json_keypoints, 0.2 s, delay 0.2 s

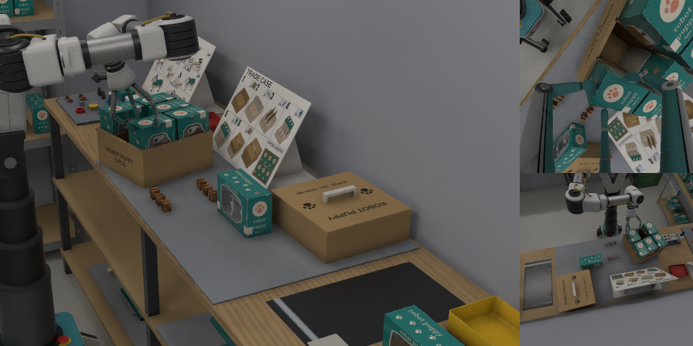R 406 100 198, 34 11 -93, 90 27 36, 71, tips 0 -30 197, 43 19 200, -44 21 199. Base. Camera -202 -2076 1044, 38 83 -41, 91 -41 1
{"arm": {"points": [365.2, 87.0, 309.7, 365.0, 88.0, 181.3, 446.7, 112.3, 213.8], "thumb": [0.0, -29.7, 197.0], "index": [43.3, 19.4, 199.5], "middle": [-44.2, 20.7, 199.5]}, "base": [0.0, 0.0, 0.000]}

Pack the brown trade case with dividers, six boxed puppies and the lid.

{"arm": {"points": [394.1, 27.3, 379.9, 367.5, 43.3, 248.8, 485.1, 51.0, 283.3], "thumb": [0.0, -53.8, 199.2], "index": [52.0, 29.1, 199.6], "middle": [-53.3, 30.3, 199.5]}, "base": [0.1, 0.1, 0.000]}
